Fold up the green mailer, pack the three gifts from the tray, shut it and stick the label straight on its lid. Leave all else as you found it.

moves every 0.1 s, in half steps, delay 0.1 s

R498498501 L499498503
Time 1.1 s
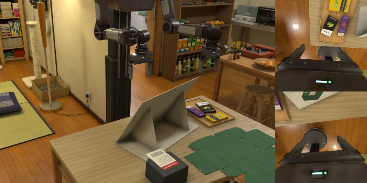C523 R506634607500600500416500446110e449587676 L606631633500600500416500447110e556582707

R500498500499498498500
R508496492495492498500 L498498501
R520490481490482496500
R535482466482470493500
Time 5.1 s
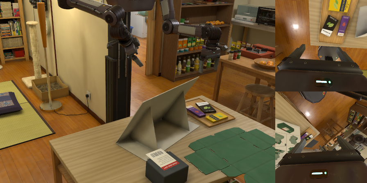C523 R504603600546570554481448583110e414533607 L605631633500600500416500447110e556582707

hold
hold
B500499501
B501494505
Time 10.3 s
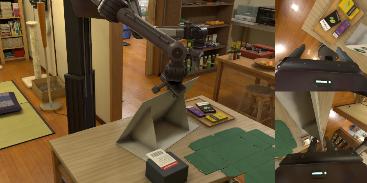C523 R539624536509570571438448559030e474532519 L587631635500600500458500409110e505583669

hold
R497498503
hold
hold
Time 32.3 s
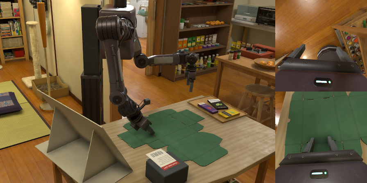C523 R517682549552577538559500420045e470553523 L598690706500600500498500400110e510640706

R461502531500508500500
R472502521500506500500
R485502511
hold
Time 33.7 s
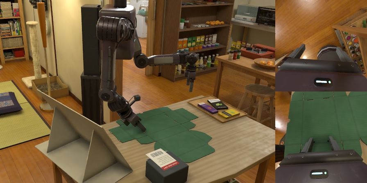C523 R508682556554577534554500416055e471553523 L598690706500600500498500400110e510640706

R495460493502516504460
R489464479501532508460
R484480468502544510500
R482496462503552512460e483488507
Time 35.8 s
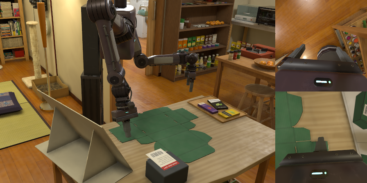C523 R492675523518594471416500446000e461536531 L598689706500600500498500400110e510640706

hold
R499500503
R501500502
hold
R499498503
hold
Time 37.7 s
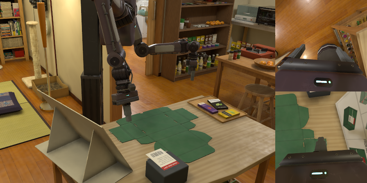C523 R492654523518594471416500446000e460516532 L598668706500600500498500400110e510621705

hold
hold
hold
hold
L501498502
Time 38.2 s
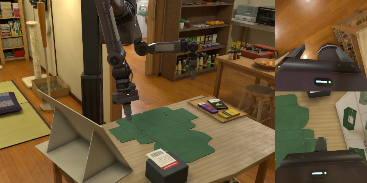C523 R493654523518594471416500446000e461515531 L598668706500600500498500400110e510619706

R498498501 L506496500500502496500
L520490496502504488500
L536484492503506481500
L548478486503510475500
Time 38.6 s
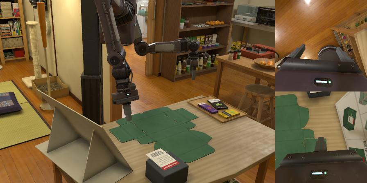C523 R493654523518594471416500446000e461515531 L601667705506600501495501400110e510619707

L556472474501514467500
L560468462498520464500e511494537
L556464446495524463500e516490543
L549460432493528462500e514488548
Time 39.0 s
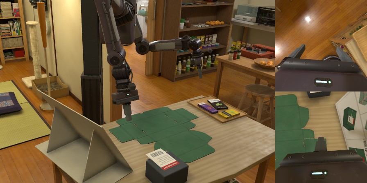C523 R492654523518594471416500446000e461515531 L614660698530595499484504401110e512618713

L536456420489530463500e515484557
L522450428488524470500e525474565
L508448453491512480500e532462571
L495456478493500488500e535454572
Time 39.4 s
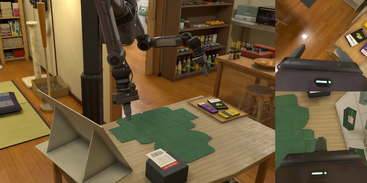C523 R493654523518594471416500446000e460515531 L622650682551585486467504406110e516614725

L480470493494496496500e532450571
L466486508496494502500e527446569
L457502522497490508500e519444566
L450516536496488512500e515444561
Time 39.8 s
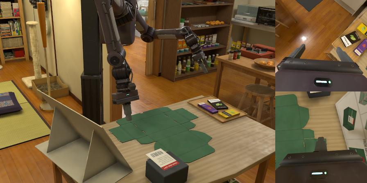C523 R493654523518594471416500446000e460515531 L617646681553583485470502405110e522603741

L444524547500484515500e509444557
L441528555501482517500e503448549
L442526559501482519500e501452543
L445526560503482518500e498460536
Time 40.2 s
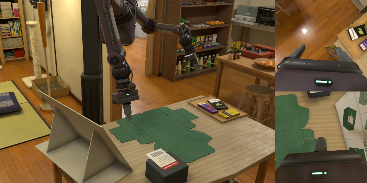C523 R492654523518594471416500446000e461515531 L604651691545589491483499402110e524591754

L452520555502482514500e495468528
L459516547503484512500e497472523
L469512535502488510500e499480513
L481506521e499490507
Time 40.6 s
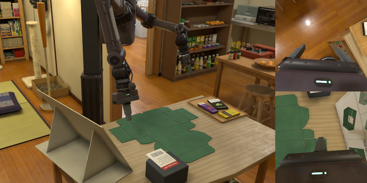C523 R492654523518594471416500446000e461515531 L595656702536593498495500400110e523584761

L490502508501498502500e501496502
hold
hold
hold
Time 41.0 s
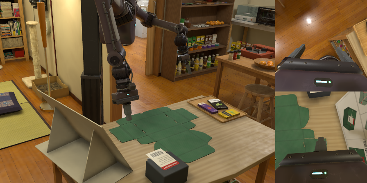C523 R493654523518594471416500446000e461515531 L593656704534594499497500400110e522582763

hold
hold
L497498503
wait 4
R501500502 B500500499
R503500503 B500500498
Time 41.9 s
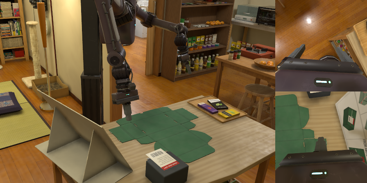C523 R493654523518594471416500446000e461515531 L593656704534594499497500400110e522582763

R505498502500498500500 B500500497
R505498502 B500500496
R506498504500498500500 B500501494
R510498502 B500501493
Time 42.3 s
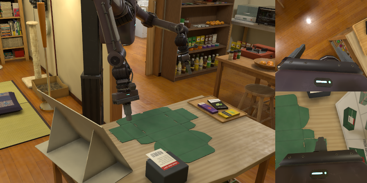C523 R493654523518594471416500446000e460515531 L594656703534594499496500400110e523582762

R512498504500498500500 B500501493
R512500504500496500500 B500500493
R513500505499496498500 B500500491
R515498505499496498500 B500501490
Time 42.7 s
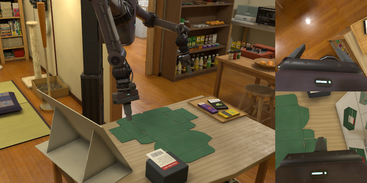C523 R493654523518594471416500446000e457516531 L595656700534594498494500400110e525582761

R517498504500496500500 B500501489
R519498505500494500500 B500501489
R521498504500494500500 B501501488
R522500506500496500500 B501501487
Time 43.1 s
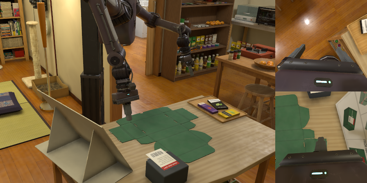C523 R493654523518594471416500446000e454517531 L596656696534594497490500400110e529582759

R525500507500494500500 B500501486
R524498505500494500500 B500501485
R526496504500494500500 B500501484
R526498506500494500500 B500501483
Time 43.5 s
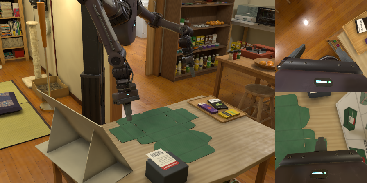C523 R493654523518594471416500446000e449519531 L599656691534594495486500401110e534582757

R529500507500492500500 B500501483
R531500507500492500500 B500502483
R531498507500492500500 B500502482
R532498508499492498500 B501501481
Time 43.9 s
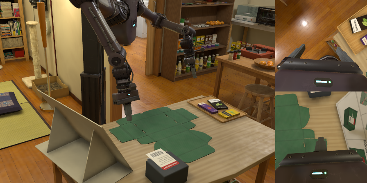C523 R493654523518594472416500446000e444521531 L600656684534594494481500402110e539582754

R534498508499492498500 B501501480
R535500507500492500500 B500502479
R535498507500492500500 B500502479
R534498509500492500500 B500501479
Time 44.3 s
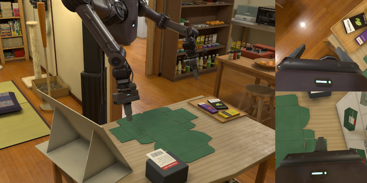C523 R493654523518594472416500446000e438525531 L602656676533594492474500403110e546582750

R536498509500492500500 B500501479
R539498510500490500500 B500502478
R539498510498490501500 B501502477
R539498510498492501500 B501502477
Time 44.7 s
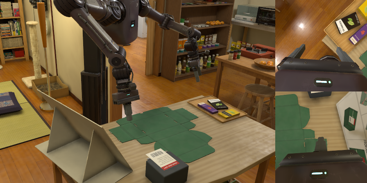C523 R493654523518594472416500445000e432530531 L604656667533594489468500405110e552582745

R541500509500492500500 B500502477
R541500509500490500500 B500502476
R541498509500490500500 B500502476
R541498509500490500500 B501502476
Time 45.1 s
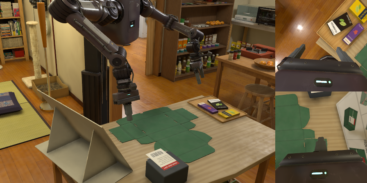C523 R493654523518594471416499446000e426536532 L605656658532594487461500408110e559582739

R543498510499490498500 B501502476
R543498510500490500500 B500501475
R543498510500490500500 B500501475
R541498509500490500500 B500502475
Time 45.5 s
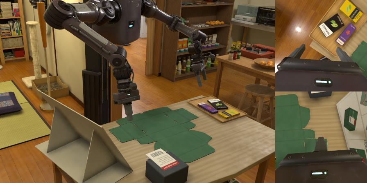C523 R494654523518594472416500446000e420542533 L605657648530594485454500411110e565582732

R541498509500490500500 B500502476
R543498510500490500500 B501502476
R543498510500490500500 B501502475
R543498510499490498500 B500502475
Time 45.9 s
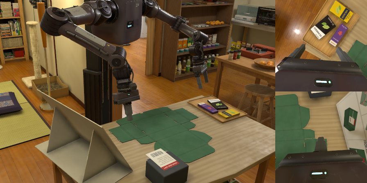C523 R494654523518594472416500446000e416549534 L604656638529594482448500415110e571582725

R541498511499490498500 B500502476
R539498510498490501500 B500502476
R541498509498492501500 B500502476
R543498510500492500500 B501502476
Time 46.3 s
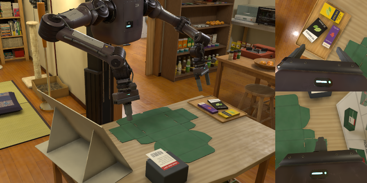C523 R493654523518594471416500445000e412556537 L603656628528594480441500419110e577582717

R541500511500490500500 B501502477
R541500509500490500500 B500501477
R540498507500490500500 B500501477
R536496509500490500500 B500502477
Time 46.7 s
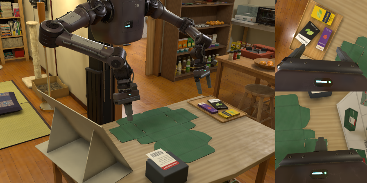C523 R494654523518594471416500445000e410563539 L601657618526594478436500424110e581582710

R536498509500492500500 B500502478
R539498510499492498500 B501502479
R537498511500492500500 B501502479
R536500509500492500500 B500501479
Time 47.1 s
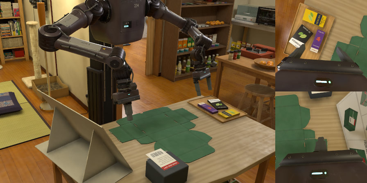C523 R494654523519594471416500445000e408568542 L599656610525594476431500428110e585582702

R535498507500492500500 B500501480
R531498507500492500500 B500502481
R532498508500492500500 B500502481
R532498510500492500500 B500501482
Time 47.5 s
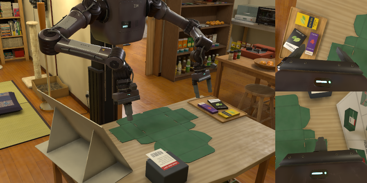C523 R494654523518594472416500445000e408572544 L596656602523594475426500433110e588582695

R532498508499494498500 B501501483
R526498506500494500500 B501501484
R526500506500494500500 B500501484
R526498506500494500500 B500501485
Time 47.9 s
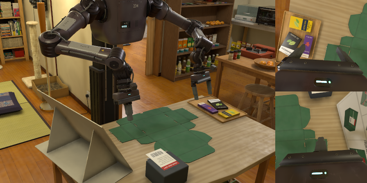C523 R494654523518594472416500445000e407575546 L593656596522594474423500437110e590582689

R523498508498494501500 B500501485
R522498506498494501500e523506493 B500501486
R522498506500494500500e520502491 B500501487
R522498506 B500501488
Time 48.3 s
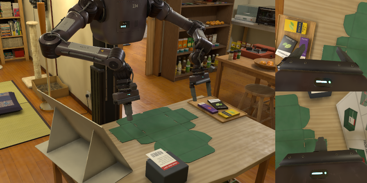C523 R494654523518594471416499445000e407577548 L591656591521594473420500440110e592582683

R519498505500496500500 B500501489
R515498505500496500500 B500501490
R515498505499496498500 B500501491
R513500505499496498500 B500501492
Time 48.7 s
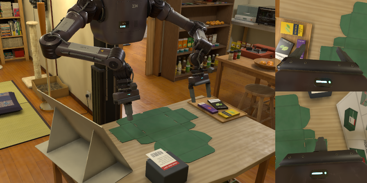C523 R494654523518594472416500446000e407578549 L589656587520594472418500443110e593582679

R510500504500496500500 L499498503 B501501493
R510498504 B501500494
R510498502500498500500 B500500494
R507498501 B500500495
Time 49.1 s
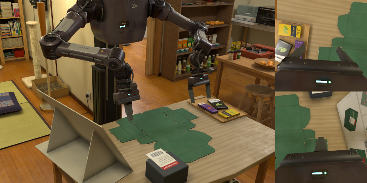C523 R494654523519594472416500445000e407579550 L587656585519594472417500445110e594582677

R505498502 B500500496
R503498503
R502498504500498500500 B500500499
hold
